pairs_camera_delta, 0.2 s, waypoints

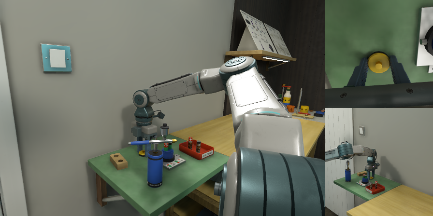R -78 181 768, -3 98 21, 70 17 -70, 39. Base. Camera 1174, 3 -98 -21

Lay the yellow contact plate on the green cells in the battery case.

position x=+1 y=-24 z=-5 rotation rx=-0.4 ry=+0.0 rz=+0.1 grip=-4 | base forward=+0 left=+0 turn_left=+0.0
